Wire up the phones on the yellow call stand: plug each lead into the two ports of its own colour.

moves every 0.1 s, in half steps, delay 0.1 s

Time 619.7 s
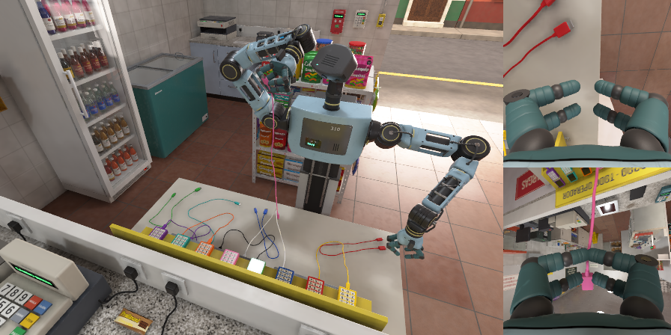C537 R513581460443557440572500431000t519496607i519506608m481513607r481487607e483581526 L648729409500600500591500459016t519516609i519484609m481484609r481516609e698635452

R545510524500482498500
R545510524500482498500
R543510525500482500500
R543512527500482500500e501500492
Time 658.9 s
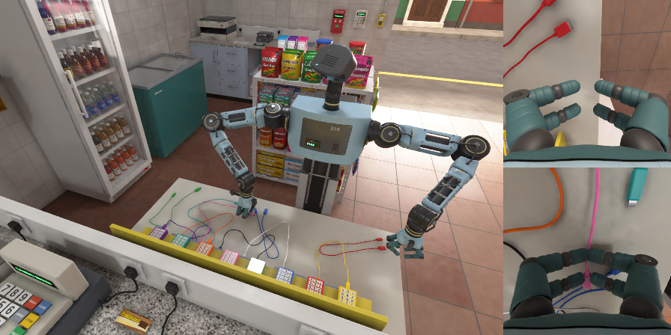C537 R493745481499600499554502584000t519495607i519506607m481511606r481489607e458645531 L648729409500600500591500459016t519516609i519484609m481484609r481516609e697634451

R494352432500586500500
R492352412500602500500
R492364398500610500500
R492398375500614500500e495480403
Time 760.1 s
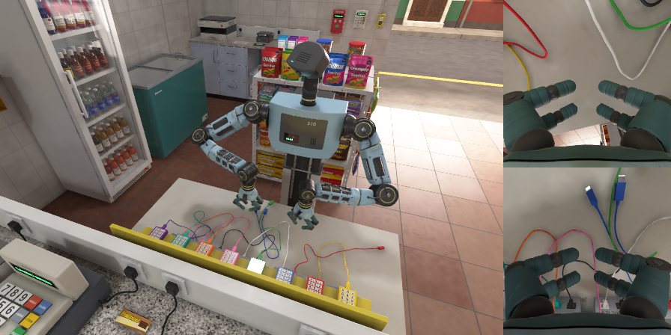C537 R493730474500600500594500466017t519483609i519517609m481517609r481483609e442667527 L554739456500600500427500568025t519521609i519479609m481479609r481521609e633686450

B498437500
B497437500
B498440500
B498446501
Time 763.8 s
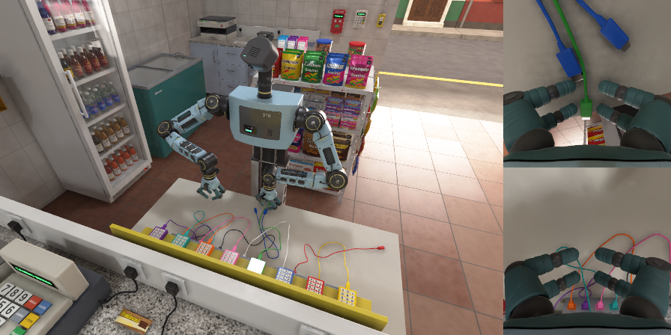C537 R452729492500600500594500466017t519483609i519517609m481517609r481483609e398667546 L522755499500600500426500567025t519521609i519479609m481479609r481521609e596691482

L502510502
Lt500496501i500504501m500504501r500496501
hold
Lt500496501i500504501m500504501r500496501
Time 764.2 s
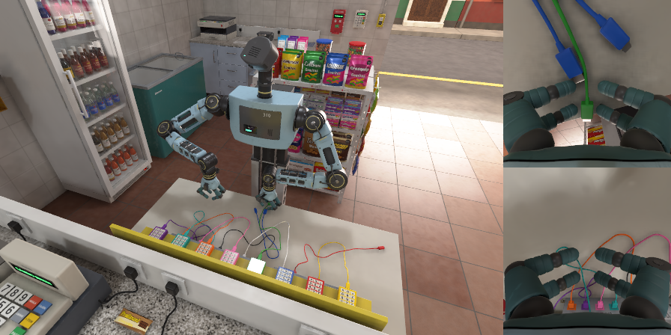C537 R452730492500600500594500466017t519483609i519517609m481517609r481483609e398667545 L522755500500600500426500567020t519518608i519481608m481482608r481518608e596691482

L502508500500500500500t500496501i500504501m500504501r500496501
Lt500496501i500504501m500504501r500496501
Lt500496501i500504501m500504501r500496501
Lt500496501i500504501m500499501r500501501
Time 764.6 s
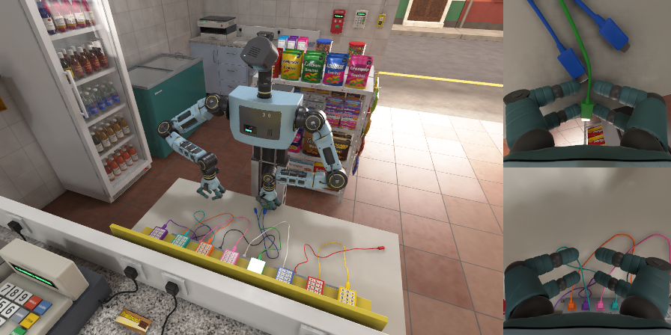C537 R452730492500600500594500466017t519483609i519517609m481517609r481483609e398667545 L521755500499600500426499567011t519513609i519486608m481485608r481515609e596691482

Lt500495501i500504501
Lt500495500i500504500
Lt500495501i500504501
Lt500496501i500504501
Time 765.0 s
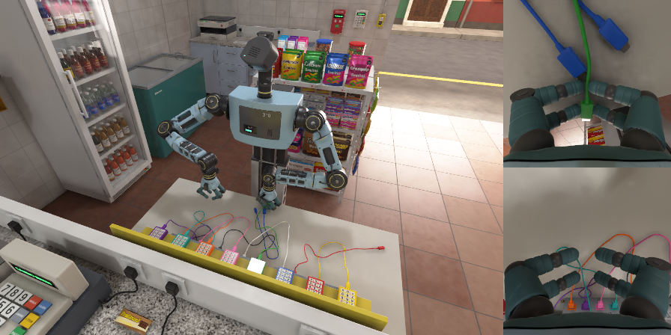C537 R452729492500600500594500466017t519483609i519517609m481517609r481483609e398667545 L521755500499600500426499567001t519507608i519490608m481485608r481515608e596691482

Lt500496501i500504501
Lt500499500i500501500m500500501r500500501
Lt500494494i500510492m500511493r500489493
Lt500488489i500519483m500520484r500480484
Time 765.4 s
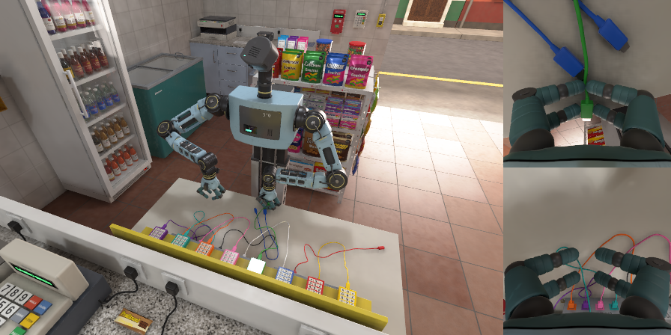C537 R452729492500600500594500466017t519483609i519517609m481517609r481483609e398667545 L521755500499600500426500567000t519506609i519490609m481484608r481516609e596691482

Lt500484484i500523475m500524477r500476477
Li500522477
Lt500487487i500520479m500522479r500478479
Lt500487488
hold
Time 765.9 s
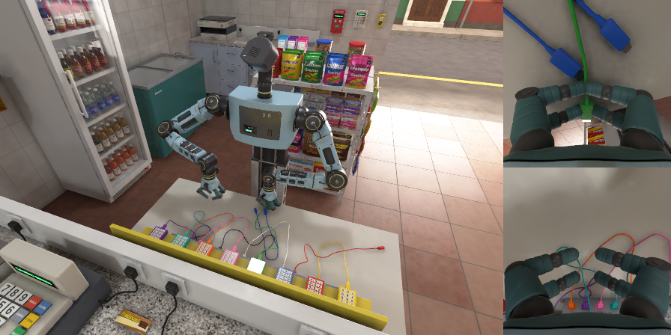C537 R452729492500600500594500466017t519483609i519517609m481517609r481483609e398667546 L522756499500600500426500567000t519503606i519494606m481487607r481513607e595691482

hold
L504476497500504500500
L502450487500510500500e502486477
L504430453500528500500
L509428413500546500500
L520440376500566500500
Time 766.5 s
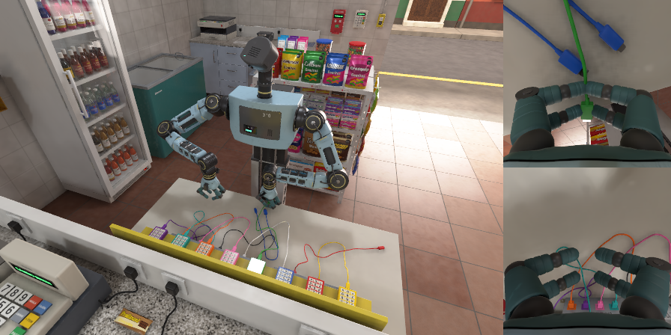C537 R452729492500600500594500466017t519483609i519517609m481517609r481483609e398667546 L522748496500600500432499573000t519503606i519494606m481487607r481513607e597687476

L530452354500580500500
L548456349500592498500
L565452352500600498500
L580448359500608498500
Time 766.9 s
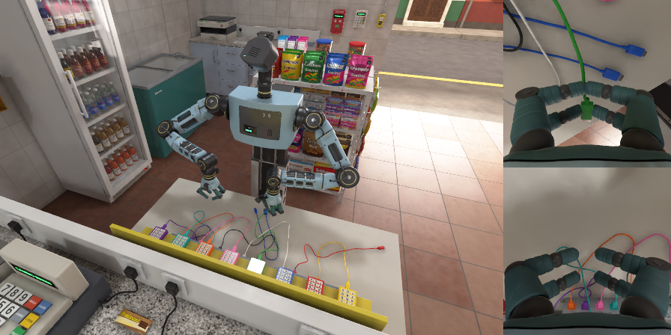C537 R452729491500600500594500466017t519483609i519517609m481517609r481483609e398667546 L527740472500600501471499596000t519503606i519494606m481487607r481513607e604674467

L591448364500612498500
L600448368498616498500
L604448367498618498500
L608448369498618498500
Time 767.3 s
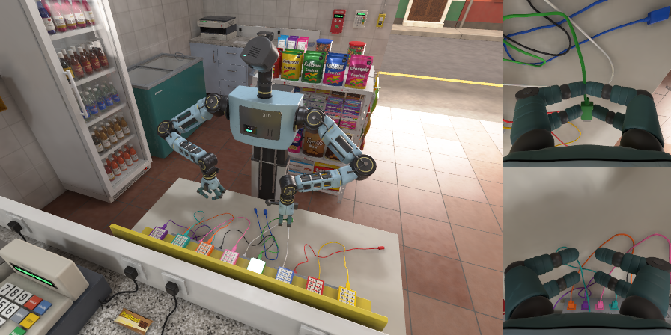C537 R452729491500600500594500466017t519483609i519517609m481517609r481483609e398667546 L542732450501600500532500595000t519503606i519494606m481487607r481513607e615658466

L610448366498618498500
L612448364498618500500
L615450361498616498500
L614458357498612498500
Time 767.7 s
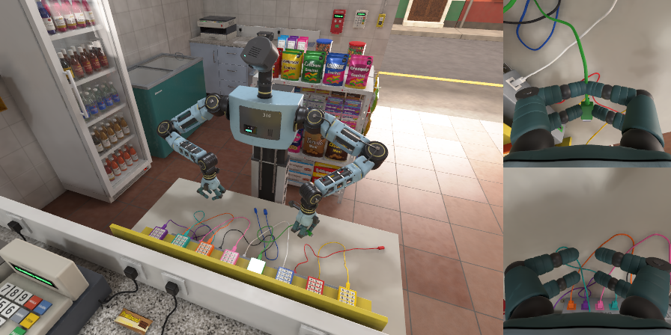C537 R452729491500600500594500466017t519483609i519517609m481517609r481483609e398667546 L559723428500600498583501555000t519503606i519494606m481487607r481513607e622648469

L610476358498606498500
L586528371498600498500e470514469
L559584390498592500500
L530628419496578499500
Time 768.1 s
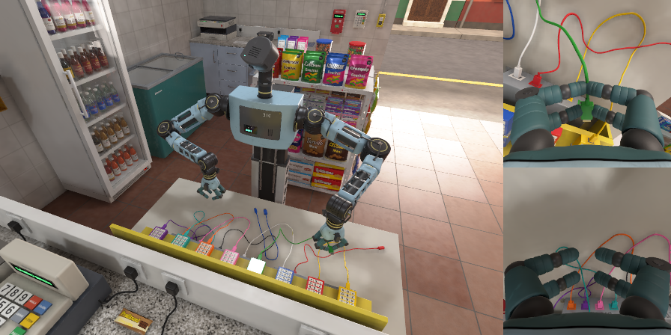C537 R452729491500600500594500466017t519483609i519517609m481517609r481483609e398667546 L576722405499600498600501500000t519503606i519494606m481487607r481513607e618649466

L510642445496562499500
L498624468495540497500
L493596483
L493560493498510498500
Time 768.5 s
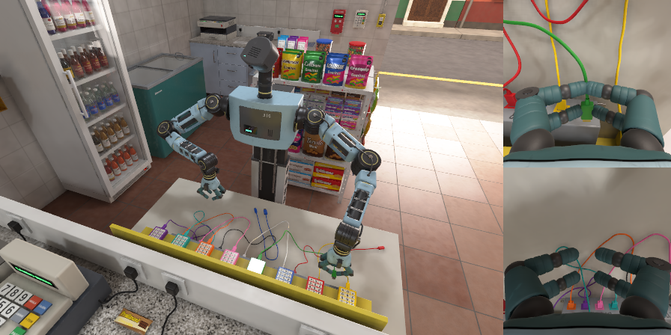C537 R452729491500600500594500466017t519483609i519517609m481517609r481483609e398667546 L579743395498600498595502467000t519503606i519494606m481487607r481513607e608659460

L493534497498504498500
hold
hold
hold
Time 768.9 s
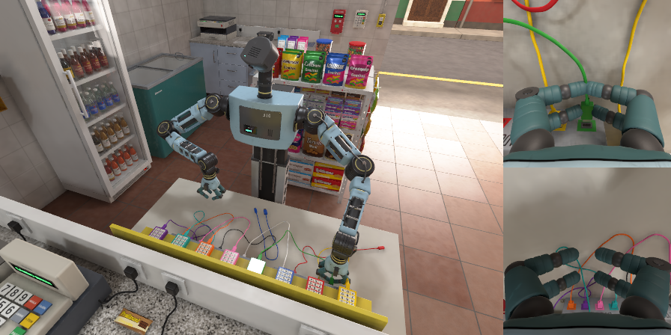C537 R452729491500600500594500466017t519483609i519517609m481517609r481483609e398667546 L578749394498600497594501465000t519503606i519494606m481487607r481513607e606661459

hold
hold
L498498498504500499500
L497498494506498497500
L496496491
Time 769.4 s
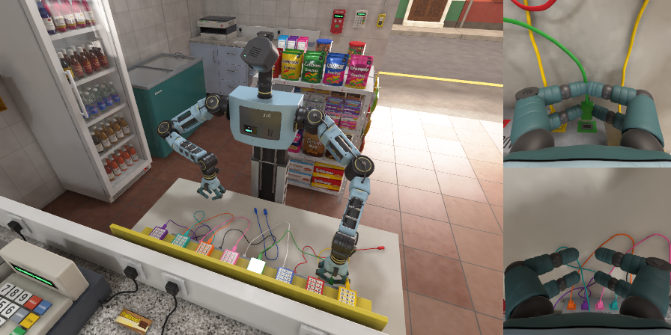C537 R452729491500600500594500466017t519483609i519517609m481517609r481483609e398667546 L578749394498600497594501465000t519503606i519494606m481487607r481513607e606661459

L494498491
L494498491
L494498489
L496498487
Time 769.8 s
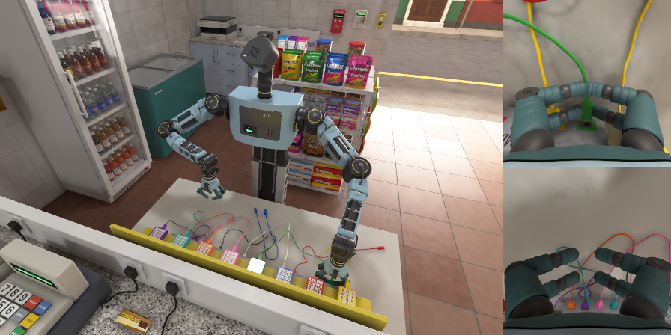C537 R452729491500600500594500466017t519483609i519517609m481517609r481483609e398667546 L577749392500600500594500466000t519503606i519494606m481487607r481513607e602662457

L494498487
L494498487
L493498485
L491498481
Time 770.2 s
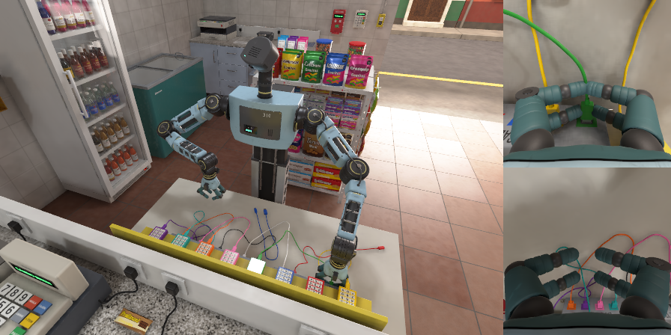C537 R452729492500600500594500466017t519483609i519517609m481517609r481483609e398667546 L577749390500600500594500466000t519503606i519494606m481487607r481513607e599663456

L491498481
hold
hold
hold
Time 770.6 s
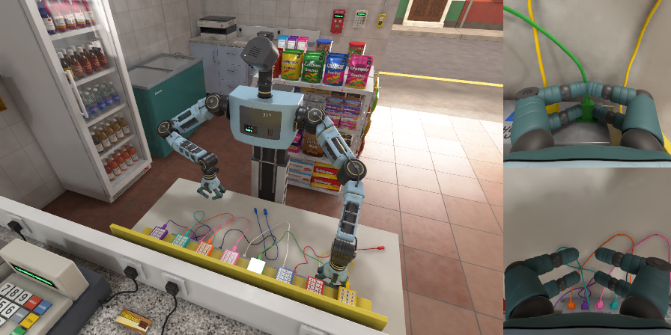C537 R452729492500600500594500466017t519483609i519517609m481517609r481483609e398667545 L576748388500600499594500466000t519503606i519494606m481487607r481513607e597663455

hold
L497498496
L498498502i500519480
L498498502t500493493i500514487m500517486r500483486
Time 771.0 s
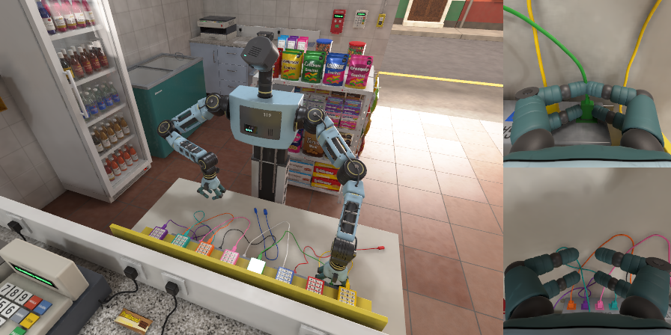C537 R452729492500600500594500466017t519483609i519517609m481517609r481483609e398667545 L576748388500600499594500466000t519503606i519494606m481487607r481513607e598663455

L498498502t500505500i500500498m500505497r500494497
Lt500514503i500489503m500496502r500504502
Lt500515503i500487503m500494502r500506502
Lt500514503i500486503m500494502
